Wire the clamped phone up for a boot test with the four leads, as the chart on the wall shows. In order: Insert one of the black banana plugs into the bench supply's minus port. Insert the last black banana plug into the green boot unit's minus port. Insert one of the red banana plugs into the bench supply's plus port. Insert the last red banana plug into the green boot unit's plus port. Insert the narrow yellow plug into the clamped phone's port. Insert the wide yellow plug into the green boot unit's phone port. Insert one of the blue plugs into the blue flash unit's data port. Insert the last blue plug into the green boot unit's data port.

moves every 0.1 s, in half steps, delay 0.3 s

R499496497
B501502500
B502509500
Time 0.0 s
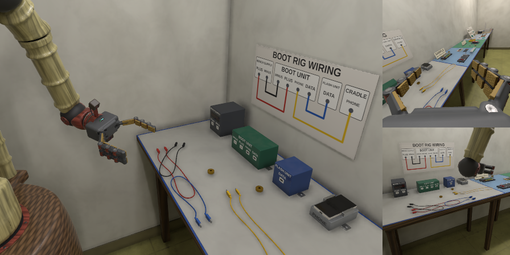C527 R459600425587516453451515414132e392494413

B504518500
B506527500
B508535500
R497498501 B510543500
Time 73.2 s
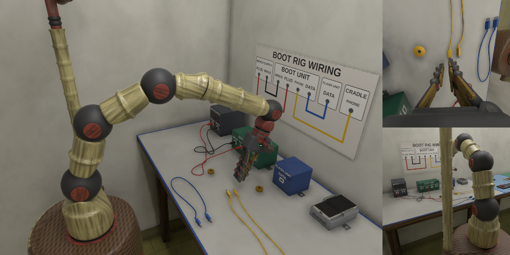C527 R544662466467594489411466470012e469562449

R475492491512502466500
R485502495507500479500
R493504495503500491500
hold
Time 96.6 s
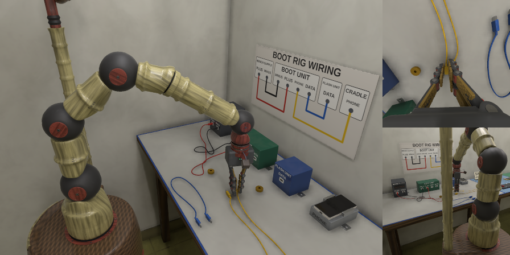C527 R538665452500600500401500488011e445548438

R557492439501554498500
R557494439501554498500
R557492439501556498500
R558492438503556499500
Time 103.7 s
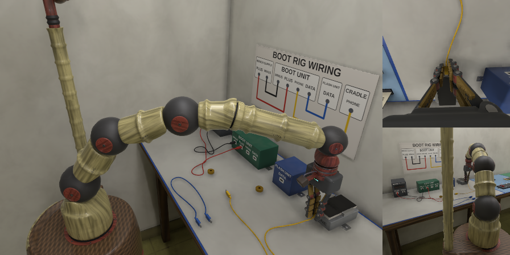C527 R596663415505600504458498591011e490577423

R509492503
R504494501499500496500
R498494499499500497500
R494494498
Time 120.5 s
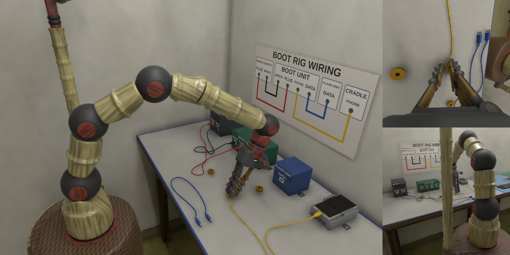C527 R535668451461591487414459470017e468560443

R494502498
R491502497
R489502496
R487502495
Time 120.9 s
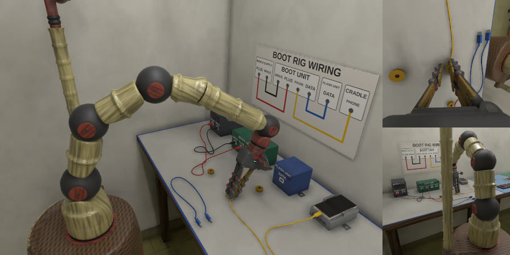C527 R535669451461591487414459470017e468560443

R487504495
R489504496
R491504497
R491504497501500498500
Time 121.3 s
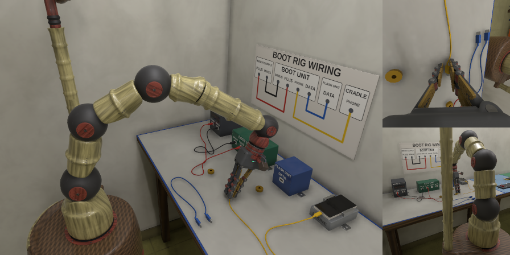C527 R533669451461591487414459470017e467559443

R491504497503500491500
R489504496506500483500
R489502496509500475500
R487502495510500472496
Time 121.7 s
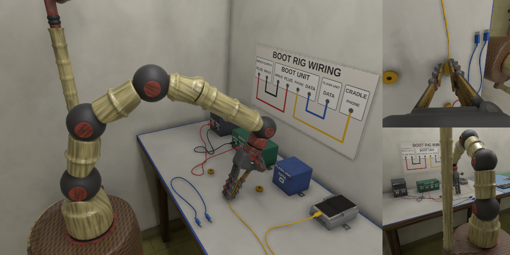C527 R531670450463592488413461470017e465558443

R485502495511500468500
R487504495512500466500
R489504494511500470500
R493504495509500475500
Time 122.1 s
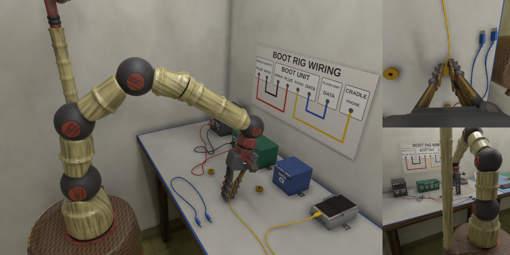C527 R530670450479597493408477468017e456553440

R497504497505500485500
hold
hold
R498502499499500502492
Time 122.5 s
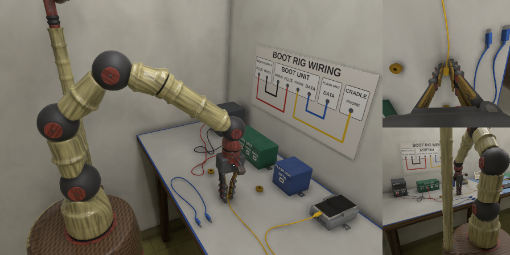C527 R528671449500600500406500467016e440547437

R498500499500500500492
R498500499500500500492
hold
hold
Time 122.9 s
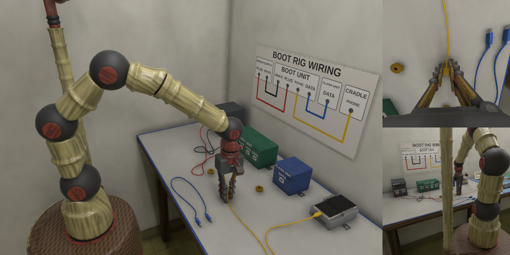C527 R528671449500600500406500467015e440547437

hold
R498492499
R499480502
R500458511502502501500
R501442522502506501500
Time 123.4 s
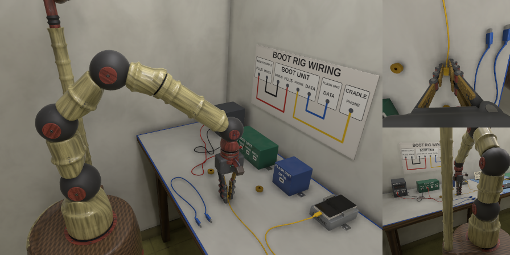C527 R528671449500600500406500467014e439547437

R506442538503516499500
R508454551504530499500
R509472560508544501500
R509486565510554501500
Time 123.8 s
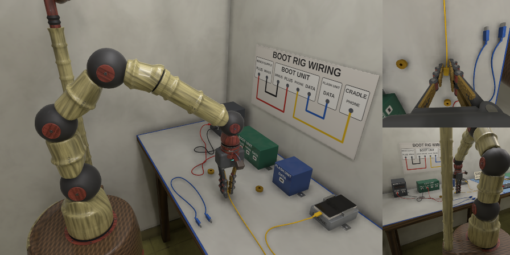C527 R529665452500600501405500469014e437546437

R509494565511558500500
R509494565511558500500
R509490567511558498500
R508492568511558498500
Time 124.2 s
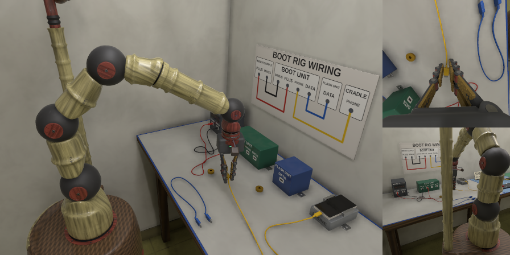C527 R531659464500600505400500497014e438545440

R509492571510560495500
R512492570508560494500
R512492570509558493500
R511492572509558493500
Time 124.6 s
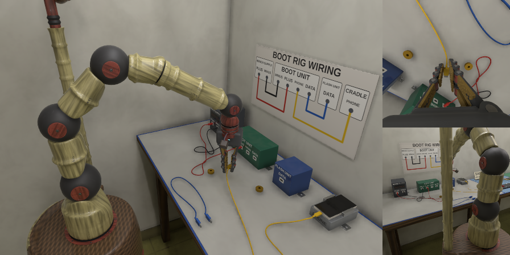C527 R533658480505599511409500542014e438545444

R512496568509554493500
R518500563508548494500
R530514553506534496500
R538524543503522497500
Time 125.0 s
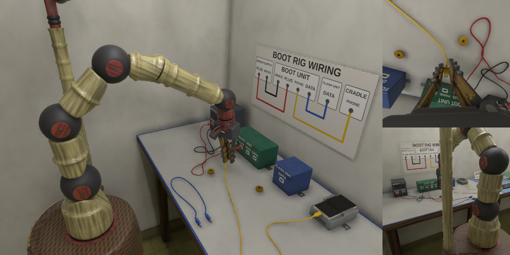C527 R536657495515598512434501576014e438546448

R542526532
R539516522
R528506512503500499500
R514498507
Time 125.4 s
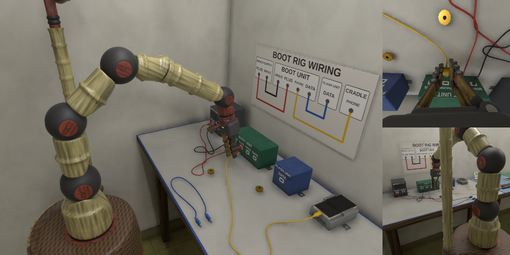C527 R543661505519598510453500588014e446550454

R506494502
hold
hold
hold
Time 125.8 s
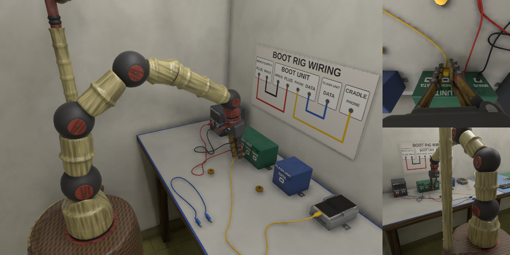C527 R548663508520597511453499588014e449552456

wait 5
R501496498
R503496497500502500500
R507496498
R508496501500502500500
R508496503
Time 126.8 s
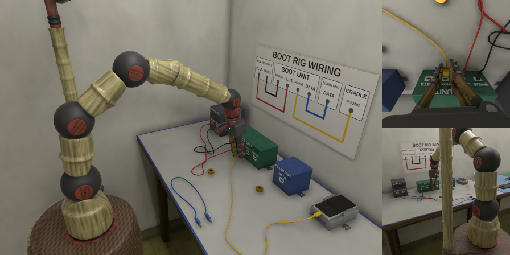C527 R549663508520597511453499588014e450552456

R508496503
R508496503
hold
R506496500
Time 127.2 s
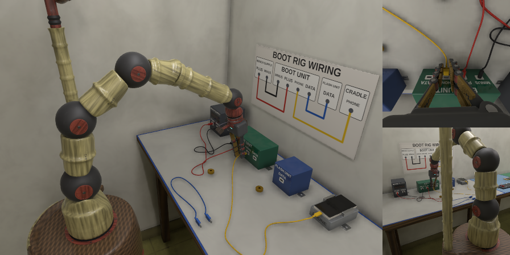C527 R551663509520597511454499589014e451553457

hold
hold
R509496503501502496500
R513496505502502494500
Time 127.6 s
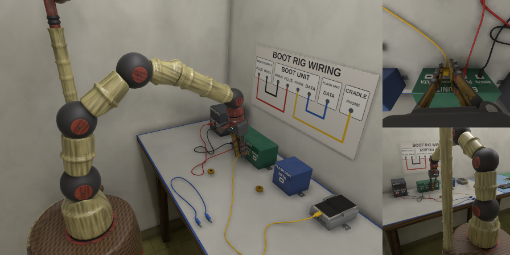C527 R551663509519598511454499589014e452553457

R519494507
R523494508504500495500
hold
R519492507
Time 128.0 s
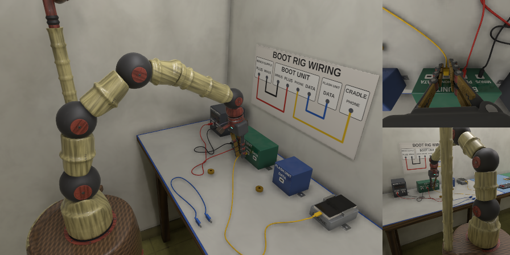C527 R551663509520597510454500589014e452553457

hold
R515490505
R509492503502500494500
R504492501501500496500
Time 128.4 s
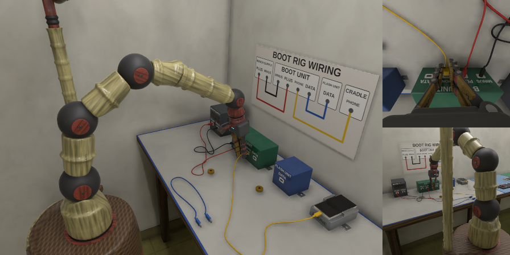C527 R552663509519598511454499589014e454554458

R500492500501500498500
R498492499
hold
hold
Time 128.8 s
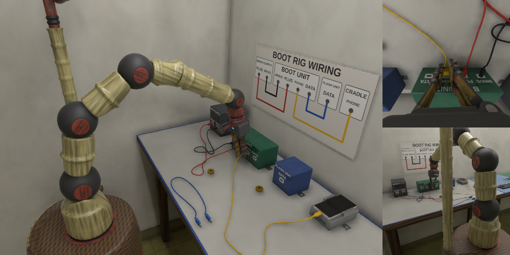C527 R552663509519598511454499589014e453554458

R504492501501500496500
R509490503502500494500
R515490505
R519490507
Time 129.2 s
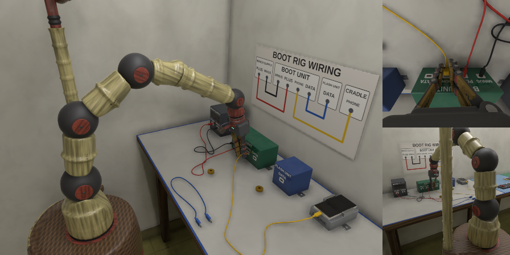C527 R552663509519598511454499589014e453554458

R521490507
R521488507501500498500
hold
R513490505
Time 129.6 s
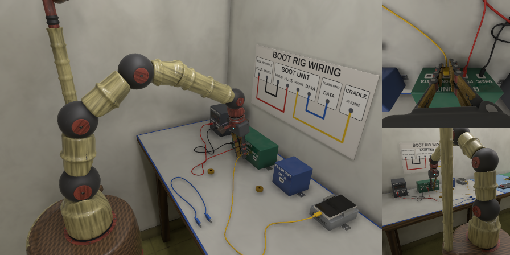C527 R552663509519598510454499589014e454554458

R511492504506500487500
R511492504508500484500
R511492504507500486500
hold
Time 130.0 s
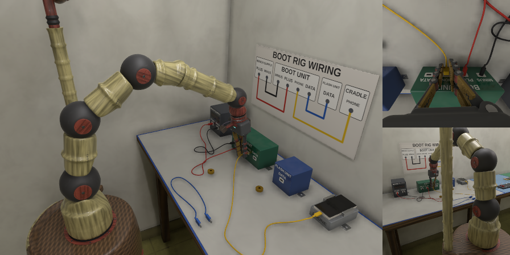C527 R553663510518598510454500589014e455555459

R511492504501500496500
R511490504500500500500
Re507518505
hold
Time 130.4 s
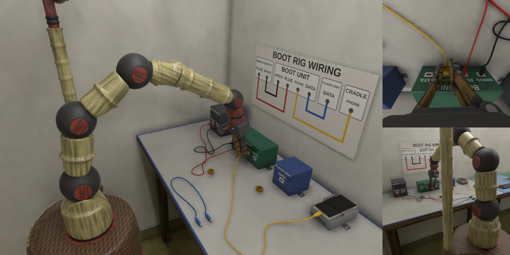C527 R553663510522597512454500589014e453554458

R504494499501500496500
R497494497500500500500
R495494496
R493494495
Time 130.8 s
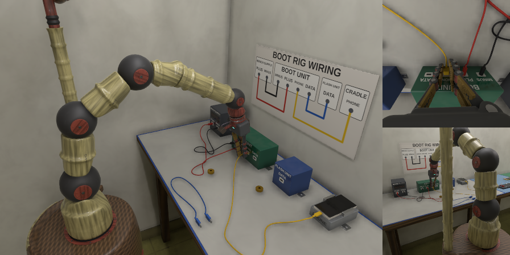C527 R553663510520597511455499589014e453555458

hold
hold
R495496496500500500512
R498496499
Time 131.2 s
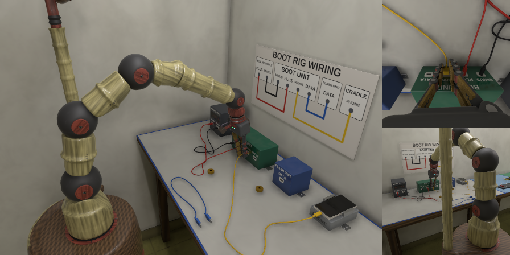C527 R553663510520597511455499589014e452554457

hold
hold
hold
hold
hold
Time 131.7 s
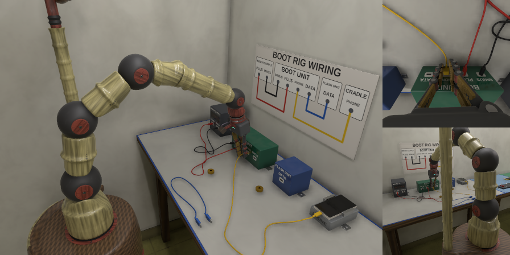C527 R553663510520597511455499589015e453554457

R499498497
hold
hold
hold
hold
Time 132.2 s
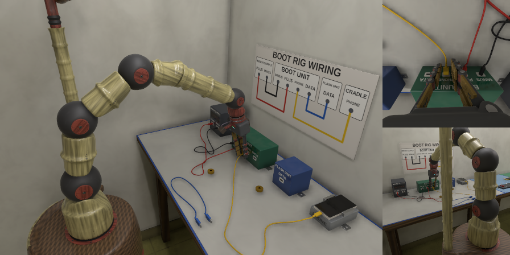C527 R553663510520597511455499589026e453554458

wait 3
R495486496
R490476492500500500490
R478462479502504501500
R464458464504510501500
R452462437508524501500
R444478413509536503500
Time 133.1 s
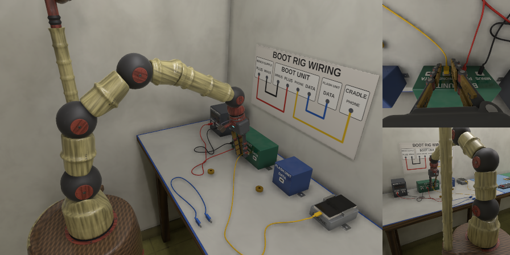C527 R551660508520597511455499589026e450552456

R439490396513546505500
R439496390515550505500
R438498385515552505500
R440498386515552505500
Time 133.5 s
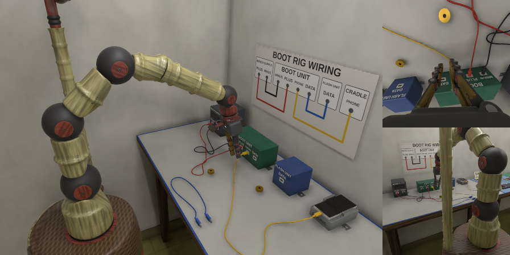C527 R541655492522597513477492597016e436545446

R440498386514552507500
R441498384514552507500
R441498384515552505500
R441500384515554505500
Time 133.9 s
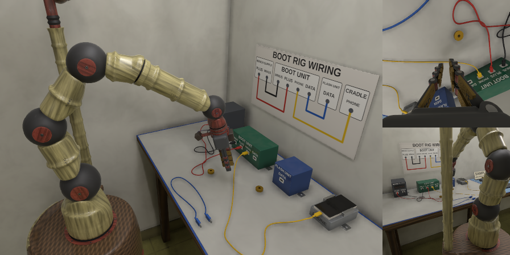C527 R530655472524596516509481598016e424542438

R438500385514554507500
R441498384514552507500
R441498384513552506500
R441500384513552506500
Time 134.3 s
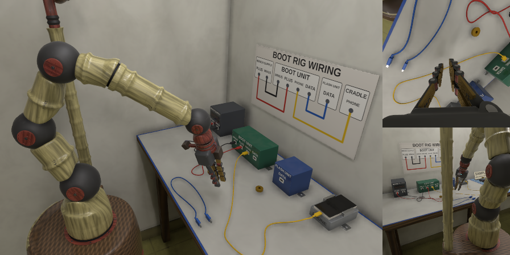C527 R518655449527594518544471585016e409540432

R443504391513550506500
R448510399511542506500
R461518423507530505500
R472526446503518503500
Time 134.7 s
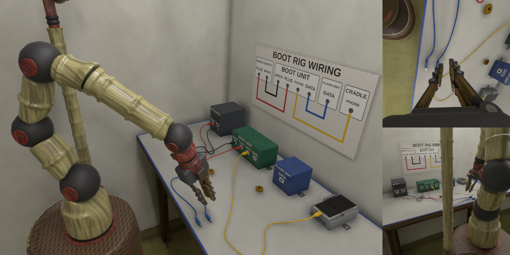C527 R506655426530593518572465560016e397540433

R485524471
R492516487
hold
hold
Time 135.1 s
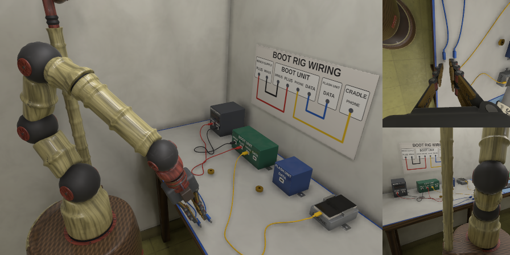C527 R499660411532593518583464542016e395541435

hold
hold
hold
hold
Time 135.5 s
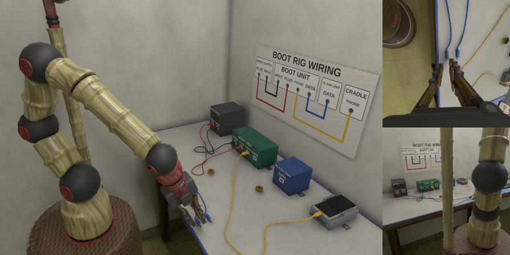C527 R498661411531593517583464543016e396541435

R500498500
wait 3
R493502508501500498500
R487506519501500496500
R482510534502500494500
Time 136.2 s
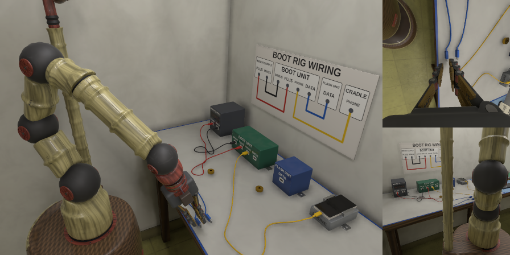C527 R499661411531593517583464543016e396541435

R480512540505500493500
R486516535504500495500
R493518521
R500516511501500498500
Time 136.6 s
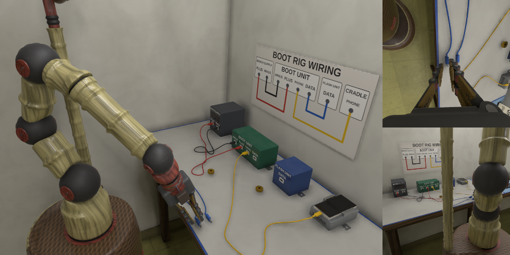C527 R496663416534592518582462543016e393542436

R502512505
Re497518501
Re495514502
hold
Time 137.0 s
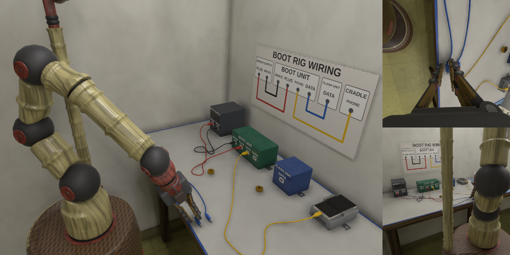C527 R495668420536591519581460542016e391543436

hold
hold
hold
R499500497
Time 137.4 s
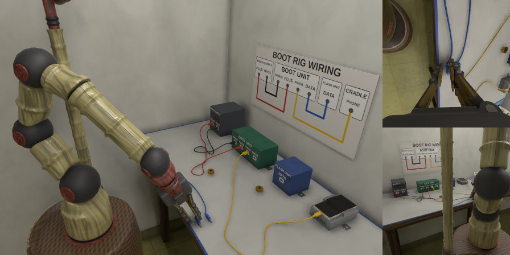C527 R496668421536591519581459542016e390545436

R499502496
R499506496
R499506497
hold
R498504499
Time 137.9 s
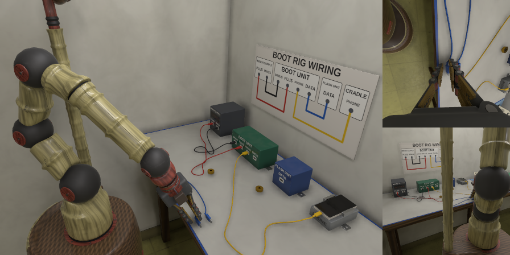C527 R496668420536591519581459542016e391545436

R500504500
R504504501
R506504502
R505504504
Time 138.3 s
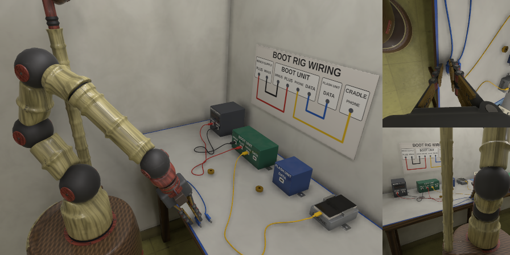C527 R496669420536591519581459542017e391545436

R503504503
R503504503
R504506501
R504506501
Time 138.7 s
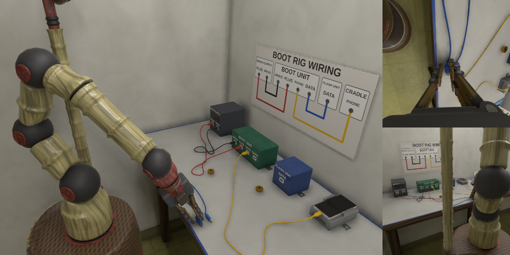C527 R497669421537591519581459542017e392545436

R504504501497500508500
R503502503492500516500
R507504505490498524500
R509504505486498527496
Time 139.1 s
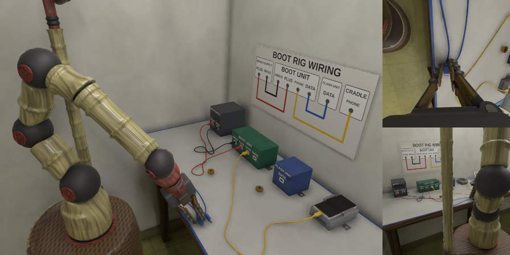C527 R499670421536591519581459542017e395544434

R509504505485500531500
R507506505483500530500
R506506502484500528500
R502506501488500523490
